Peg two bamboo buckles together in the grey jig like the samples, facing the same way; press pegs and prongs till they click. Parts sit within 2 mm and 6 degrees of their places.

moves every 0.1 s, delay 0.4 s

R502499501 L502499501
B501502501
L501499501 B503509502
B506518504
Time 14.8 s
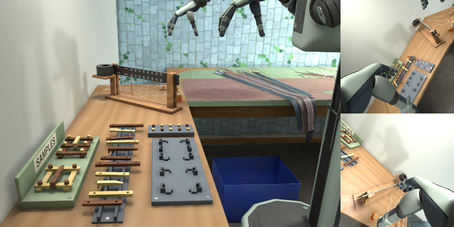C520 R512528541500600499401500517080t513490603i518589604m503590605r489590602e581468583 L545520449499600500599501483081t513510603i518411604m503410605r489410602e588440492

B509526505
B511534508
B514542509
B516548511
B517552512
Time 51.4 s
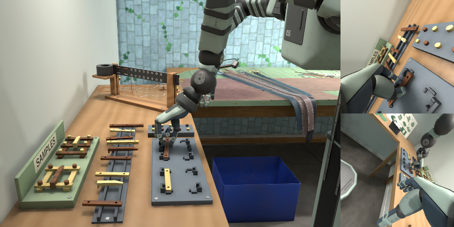C520 R535586514500600500461500408080t513490603i518589604m503590605r489590602e580503585 L496596446498599484600502500003t513473605i513451606m506463562r491466555e532484440

L500487500498498500500e502492498
L499493499496497499500
L499500500495496499500e498507502
L500505500495496499500
L500506500496497499500e497513503
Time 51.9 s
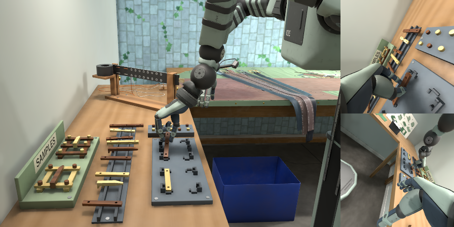C520 R535586514500600500461500408080t513490603i518589604m503590605r489590602e580503585 L496592446498598483600502501003t512473605i514452606m506463558r491466551e534480440

L500506499
L501504499499499500500
hold
hold
hold
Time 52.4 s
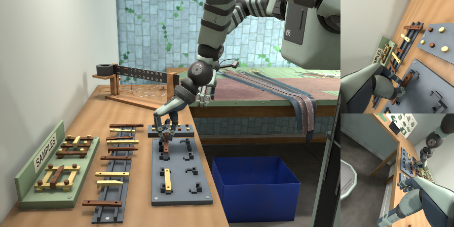C520 R535586515500600500461500408080t513490603i518589604m503590605r489590602e580503584 L495592446501597475600500507003t512473605i514453606m506463557r491466551e533483441

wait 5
L500499499
L500500499498499500500
L499500499497498500500e498508501
L499500499497498500500
L499500499498498500500
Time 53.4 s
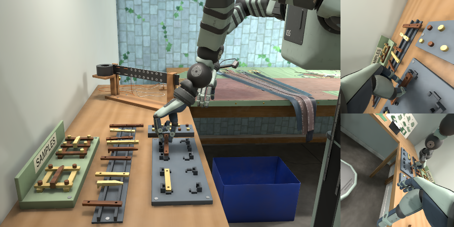C520 R535586514500600500461500408080t513490603i518589604m503590605r489590602e580503584 L495593446502597474600500508003t512473605i514453606m506463557r491466551e533484441

L500500499498498500500e499506501
hold
hold
hold
hold
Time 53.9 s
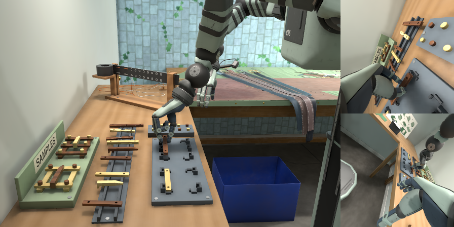C520 R535586514500600500461500408080t513490603i518589604m503590605r489590602e580503584 L494594446503595470599501511003t512473605i514453606m506463557r491466551e533486442

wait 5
L501500500
hold
L501501500
L500502499
L500503499
L501504499
L501505499499500501500
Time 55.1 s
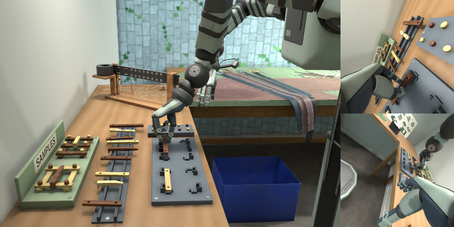C520 R535586514500600500461500408080t513490603i518589604m503590605r489590602e580503585 L494594446503595469599501512003t512473605i514453606m506463557r491466551e532487442

L501505499
L501504499500500500500
L501502499
L501502499
hold
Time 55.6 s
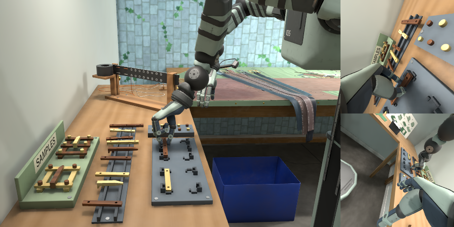C520 R535586514500600500461500408080t513490603i518589604m503590605r489590602e580503585 L494596446503595469599501512003t512473605i514453606m506463557r491466551e532489442

hold
L501500499501500500500t500497499i500503499
L501500499502500500500t500501500i500501500
Li500499500
L501500499501500500500
Lt500501500i500498500
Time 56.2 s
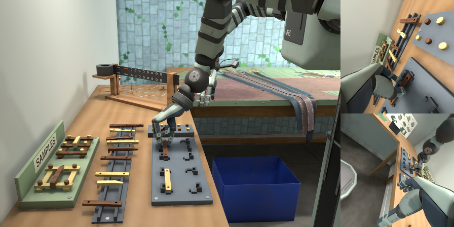C520 R535586514500600500461500408080t513490603i518589604m503590605r489590602e580503584 L494597446502595468599501512003t512473605i514453606m506463557r491466551e532491443

Li500498500
L501500499t500505500i499494500
L501499499t501508499i499488499m500500502r500500502
L501496499t502509499i499486499r500500503
L501491499t501504499i499492500r500500503
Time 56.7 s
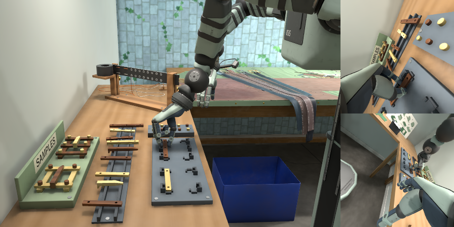C520 R535586514500600500461500408080t513490603i518589604m503590605r489590602e580503584 L494597446503595470599501512005t511475605i514452606m506463557r491466551e532490442

L501488499t501499500i500499501m500500502r500500502
L500487499500502500500t500497500m500500503r500500502
L497488499501506500500
L495492499501511500500
L492495499501514500500
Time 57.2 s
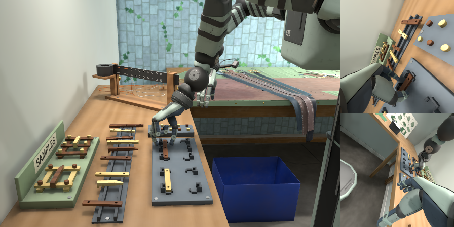C520 R535586514500600500461500408080t513490603i518589604m503590605r489590602e580503584 L494596446503595470599501512020t513483604i512439605m506463559r491466554e532488442

L491498500500516500500
L491499501501518499500
L491500501501518499500
L490499500501518500500
L490499500501518500500
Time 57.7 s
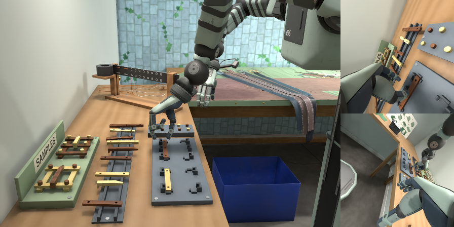C520 R535586514500600500461500408080t513490603i518589604m503590605r489590602e580503584 L491591446499596471600501498016t513481604i513441606m506464562r491466556e532483438

L490499500501518499500
L491500500501518499500
L490499500501517499500
L490499500501518499500
L490499500501518500500
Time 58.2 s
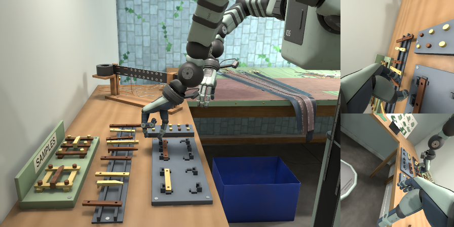C520 R535586514500600500461500408080t513490603i518589604m503590605r489590602e580503585 L485591447491596474594500466016t513480604i513441606m506464562r491466556e530480432

L491500500501518500500
L491500500501518499500
L490500500501518499500
L490499500501518499500
L490499500501517499500
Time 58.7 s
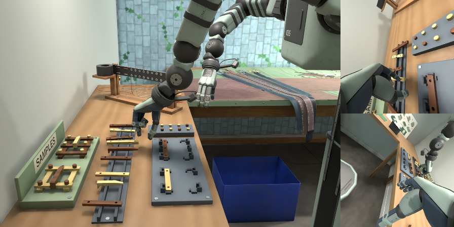C520 R535586514500600500461500408080t513490603i518589604m503590605r489590602e580503585 L480591448485596479578499437016t513480604i513441606m506464562r491466556e528479424

L490499500501517500500
L490499499501518500500
L490500499501518499500
L490500500501517499500
L490500500501517499500
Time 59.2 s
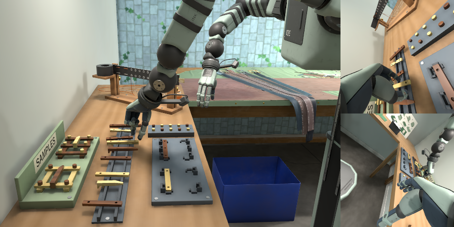C520 R535586514500600500461500408080t513490603i518589604m503590605r489590602e580503585 L474591449481597486553498415016t513480604i513441606m506464562r491466556e525483419

L491500500501517500500
L492502499501515500500
L494503499501511500500
L496503499501507500500
L498502500501504500500
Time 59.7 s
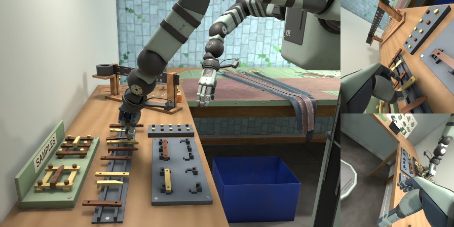C520 R535586514500600500461500408080t513490603i518589604m503590605r489590602e580503585 L468591450478597494522499403016t513480604i513441606m506464562r491466556e523491414

L500501499
hold
L501500499500500500500
hold
hold
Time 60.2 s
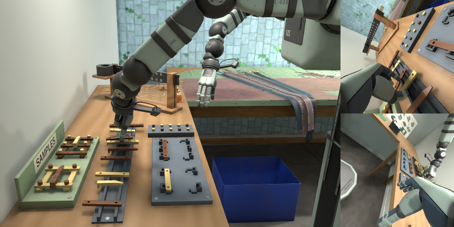C520 R535586514500600500461500408080t513490603i518589604m503590605r489590602e580503585 L464592450478598499504500400016t513480604i513441606m506464562r491466556e522499411

hold
hold
hold
L502501499t500498500i500505499
L503505499t500496500i500506499
L502508499i500506500
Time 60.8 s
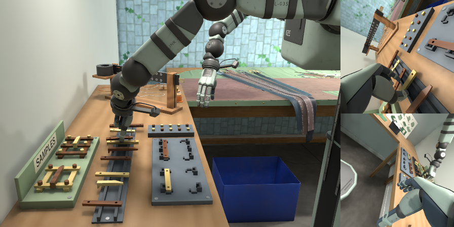C520 R535586514500600500461500408080t513490603i518589604m503590605r489590602e580503585 L464593450478598499503500400016t513480604i513441606m506464562r491466556e522500411

L501507499t500496500
L501505499t499497500i500504500
L502501498t500497500i501505500
Lt500496500i501505500
Lt500496500i500505500
Lt500498500i500504500
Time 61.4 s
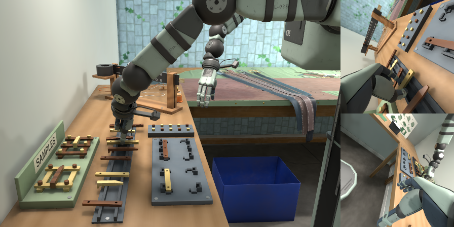C520 R535586514500600500461500408080t513490603i518589604m503590605r489590602e580503585 L465596450478598499503500400009t513477604i513447605m506463562r491466556e521503411

Lt500497499i500504498r500500499
L501497500i501504498m500500498r500500498
L501493500t500494499i501506498m500500497r500500497
L502489499501499500500
L504488497501498500500
